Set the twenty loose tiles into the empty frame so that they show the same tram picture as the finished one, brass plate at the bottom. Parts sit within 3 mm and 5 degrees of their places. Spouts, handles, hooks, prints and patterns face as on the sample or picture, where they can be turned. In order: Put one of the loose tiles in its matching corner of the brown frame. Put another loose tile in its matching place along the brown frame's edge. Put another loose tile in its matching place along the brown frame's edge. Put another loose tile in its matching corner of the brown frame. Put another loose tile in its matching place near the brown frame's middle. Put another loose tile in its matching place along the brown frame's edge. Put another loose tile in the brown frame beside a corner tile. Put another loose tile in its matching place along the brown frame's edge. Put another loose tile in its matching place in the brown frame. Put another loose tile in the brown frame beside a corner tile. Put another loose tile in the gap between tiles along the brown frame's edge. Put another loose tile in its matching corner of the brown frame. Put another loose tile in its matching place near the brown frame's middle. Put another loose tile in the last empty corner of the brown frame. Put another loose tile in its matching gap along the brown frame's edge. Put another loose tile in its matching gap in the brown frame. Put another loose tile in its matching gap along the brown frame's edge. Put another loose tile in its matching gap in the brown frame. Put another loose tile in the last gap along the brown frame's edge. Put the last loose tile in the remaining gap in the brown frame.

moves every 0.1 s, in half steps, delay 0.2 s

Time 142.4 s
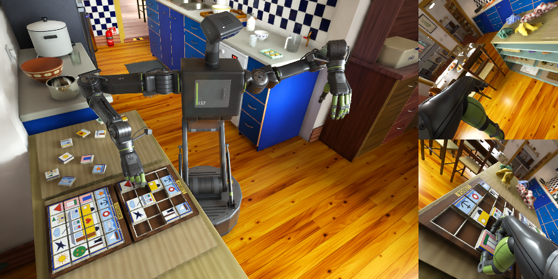C539 R438700424500600500550500413027t517519607i516576608m507545563r490543556l478542551e377634500 L623629461500600501490499600096t515512623i521394624m504394625r487393622l472396602e638615550

Ri499503502
hold
hold
R500500500t500498501
hold
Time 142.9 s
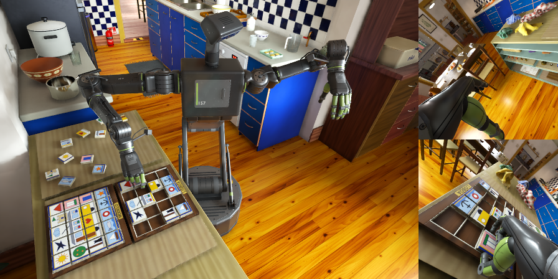C539 R438700424500600500550500413032t516516608i516580610m507545563r490543556l478542551e377634500 L623629461500600501490499600096t515512623i521394624m504394625r487393622l472396602e638615550

Rt500498502
R500498500
hold
Rt500498501
hold
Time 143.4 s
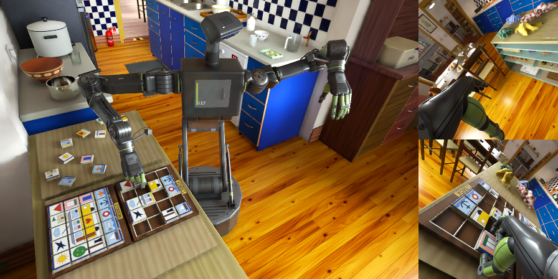C539 R439700424500600500550500413033t516515610i516580610m507545563r490543556l478542551e377634500 L624629461500600501490499600096t515512623i521394624m504394625r487393622l472396602e638615550

Rt500498500
hold
hold
hold
Rt500499500
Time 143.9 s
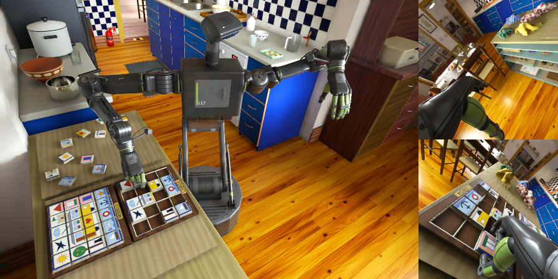C539 R439700424500600500550500413034t516514610i516580610m507545563r490543556l478542551e377634500 L623629461500600501490499600096t515512623i521394624m504394625r487393622l472396602e638615550

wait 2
Rt499500500
R498496499
R498486499
R488474499t500501500m500499502r500499502l500499501
R470466500m500499506r500498504l500499504
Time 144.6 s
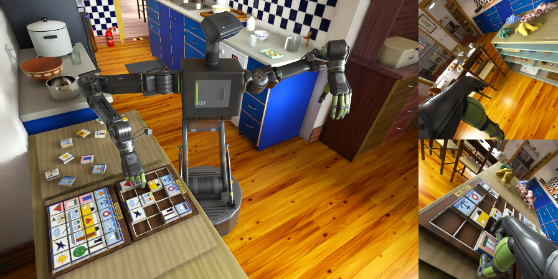C539 R438699424500600500550500413034t516514610i516580610m507545563r490543556l478542551e377634501 L623629461500600501490499600096t515512623i521394624m504394625r487393622l472396602e638615550

R442466504500498500500r500499503l500499503
R416470505t500500499m500500506r500499506l501499505
R401480506m500500505l500500503e496526562
R395490507500498500500m500500505r500500504l500500503e498530556
R395496507r500500502
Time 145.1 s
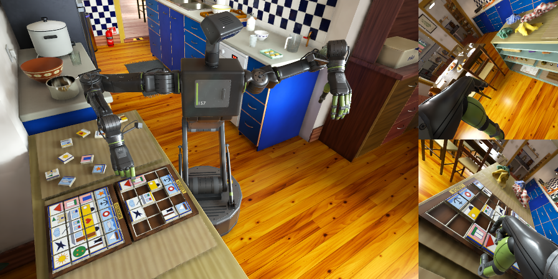C539 R424691425500600500550500414033t516514609i516580610m507544570r490541562l478540556e375637513 L623629461500600501490499600096t515512623i521394624m504394625r487393622l472396602e638615550

R394500506500498500500r500500502l500500502
R394502506
R394500506500498500500r500499501
R395500507502496501500r500499501l501499501e501506506
R395498507e501508496
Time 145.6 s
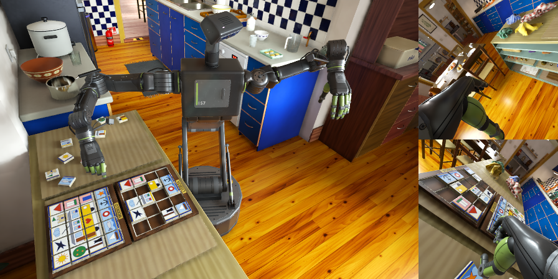C539 R396691427500600500551499414033t516514609i516580610m507544574r490541565l478540559e376641522 L623628461500600501490499600096t515512623i521394624m504394625r487393622l472396602e638615550

R396500506
R395502504499498502500
R395508504
R396514506
R406520506502498501500
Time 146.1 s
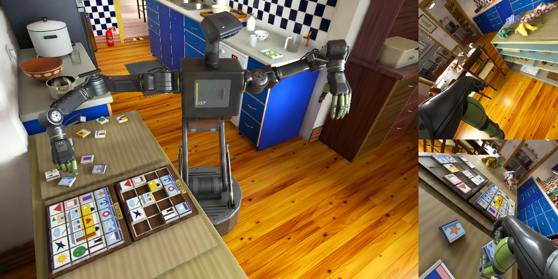C539 R367691429500600499553499415033t516514609i516580610m507544574r490540566l479539560e376641518 L623628461500600501490499600096t515512623i521394624m504394625r487393622l472396602e638615550

R423524503
R447524501
R472520501
R489514502
R497504500499500502500
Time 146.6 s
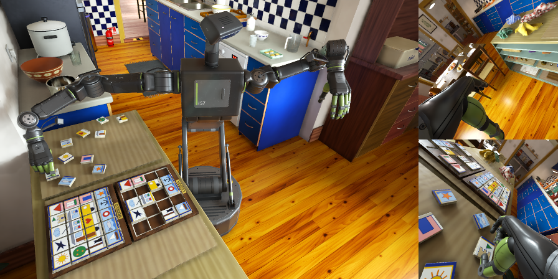C539 R347697431500600500554500416033t516514609i516580610m507544574r490540566l479539560e376636507 L623628461500600501490499600096t515512623i521394624m504394625r487393622l472396602e638615550

hold
R501498498
hold
hold
hold
hold
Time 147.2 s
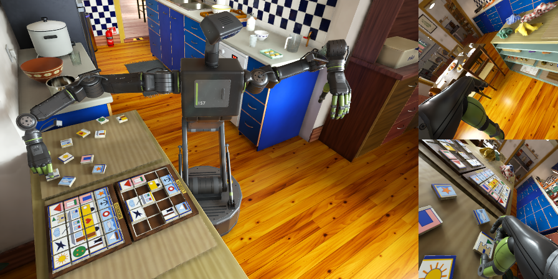C539 R346698431500600500554500416033t516514609i516580610m507544574r490540566l479539560e376636506 L623628461500600501490499600096t515512623i521394624m504394625r487393622l472396602e638615550

R503498500
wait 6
R503506500
R504514501
R504516501
R503514500
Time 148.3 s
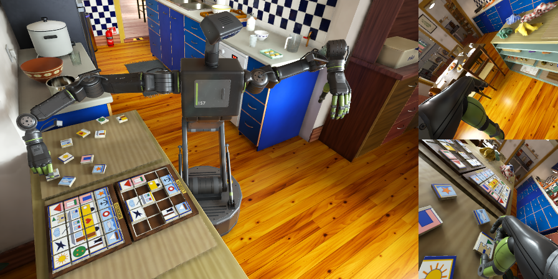C539 R347700431500600500554500416033t516514609i516580610m507544574r490540566l479539560e376636506 L623628461500600501490499600096t515512623i521394624m504394625r487393622l472396602e638615550

hold
hold
hold
R501498498t501505498i501495498
hold
hold
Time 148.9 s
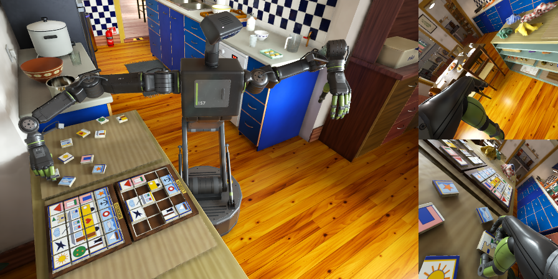C539 R347702431500600500554500416033t516514608i516580610m507544574r490540566l479539560e376636506 L623628461500600501490499600096t515512623i521394624m504394625r487393622l472396602e638615550

Rt500501499i499500500
Rt500505499i500496499m500500498r500501498l500500498
Rt500510498i501491498m500500497r500500497
Rt500511498i501490497m500500497r500500497l501500497
Rt501511498i502488496m500500497r500500497
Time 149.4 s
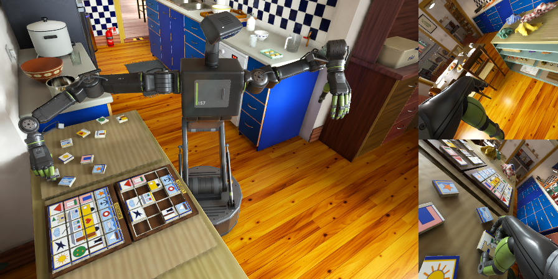C539 R347702431500600500554500416027t516518607i516577608m507544573r490540565l479539559e376636506 L623628461500600501490499600096t515512623i521394624m504394625r487393622l472396602e638615550

Rt501512497m500500497r500500497l501501498
Rm500500497r500500497l500500498
Rm500500497r500500497l500500498
R501494498
R501484498m500500497r500501497l500501498
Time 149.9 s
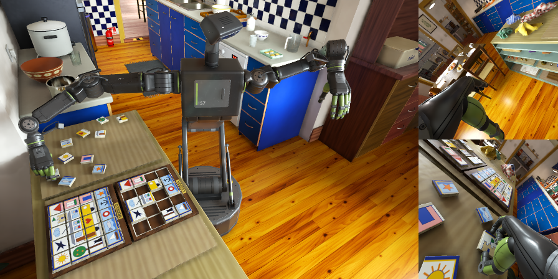C539 R347702431500600500554500416026t516519607i516576608m507544568r490540561l479540555e376636506 L623628461500600501490499600096t515512623i521394624m504394625r487393622l472396602e638615550

R510470497500506500500
R525458493500512500500m500500497l500501498
R544454488500522500500m500501498r499501499
R560460482502530501500
R570472479502536501500
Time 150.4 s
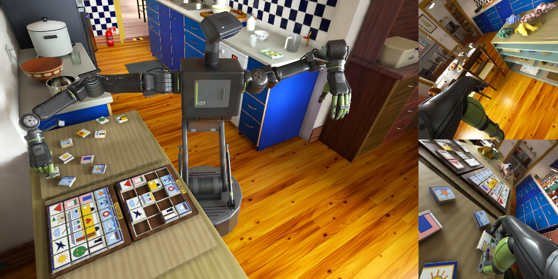C539 R350696430500600500549500413026t517519607i516576608m507544564r491541557l479541552e375638513 L623628461500600501490499600096t515512623i521394624m504394625r487393622l472396602e638615550

R573486479500538500500m500500499r500501499l500501499
R574494477501540498500
R574498477501540498500
R574498477500538500500
R573500479500538500500
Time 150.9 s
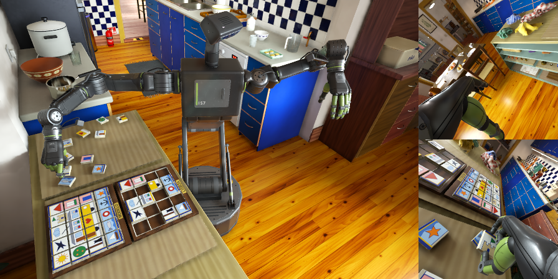C539 R369691425499600501517501401026t517519607i516576608m507545562r490542556l478542551e376640522 L623628461500600501490499600096t515512623i521394624m504394625r487393622l472396602e638615550

R572498476498540499500
R572500476498540499500
R572500476501540498500
R572498476500540500500
R571498478500540500500
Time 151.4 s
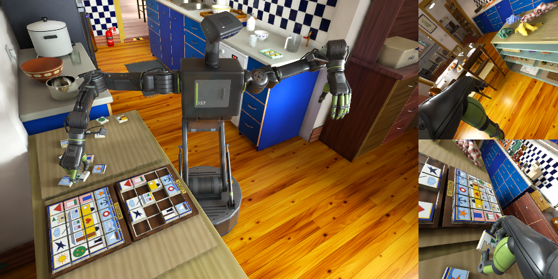C539 R388691419500600500482500402026t517519607i516576608m507545562r490542556l478542551e375637516 L623628461500600501490499600096t515512623i521394624m504394625r487393622l472396602e638615550

R571498478500540500500
R571498478500540500500
R572498476500538500500e522478409
R572500476500538500500e530474405
R571500478500540500500e539474400
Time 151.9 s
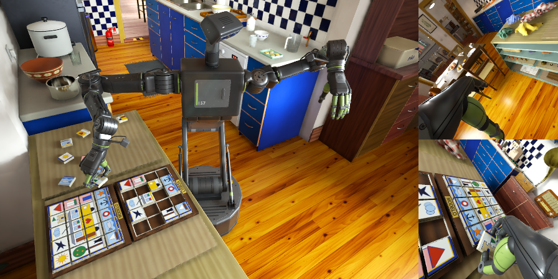C539 R407691413499600499448499414026t517519607i516576608m507545562r490542556l478542551e378632496 L623629461500600501490499600096t515512623i521394624m504394625r487393622l472396602e638615550

R571504478500540500500e545482402
R573506479500538500500e554486403
R566510481501536498500e556490414
R555512483501530498500e555492429
R539512487500522500500e542500449
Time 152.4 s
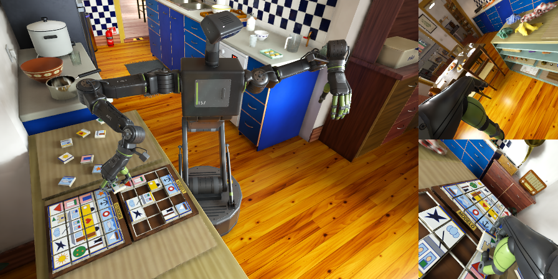C539 R426692407499600500422499437026t517519607i516576608m507545562r490542556l478542551e390628471 L623629461500600501490499600096t515512623i521394624m504394625r487393622l472396602e638614550

R523512492500514500500e528502469
R511510498e513504485
R502506501500502500500
hold
hold
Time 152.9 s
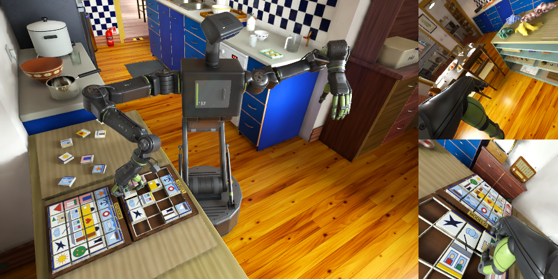C539 R434696405500600500414500450026t517519607i516576608m507545562r490542556l478542551e397628463 L624629461500600501490499600096t515512623i521394624m504394625r487393622l472396602e638615550

hold
R500498500
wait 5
R497498500
R496498502
R496498502
hold
hold
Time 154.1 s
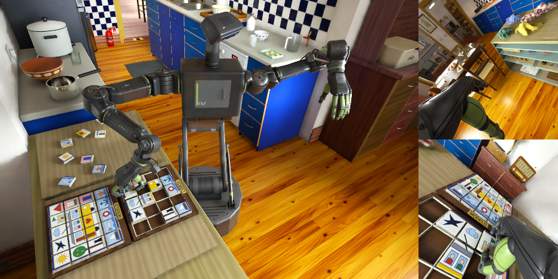C539 R434696405499600500413500450026t517519607i516576608m507545562r490542556l478542551e397628463 L624629461500600501490499600096t515512623i521394624m504394625r487393622l472396602e638615550

R496504502
R495508504
R495512504
R496512502
R496512502
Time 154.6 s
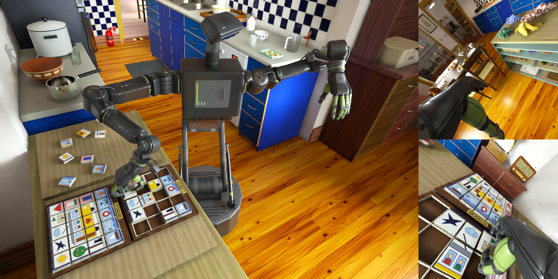C539 R433697405499600500414500450026t517519607i516576608m507545562r490542556l478542551e396629463 L624629461500600501490499600096t515512623i521394624m504394625r487393622l472396602e638615550

R499512502t500509497i501491497r500501500
R499508502t500503499i501497499
Rt500499500i500501500r500499500
Rt500497502i500503501r500499500
Rt499496503i499504502
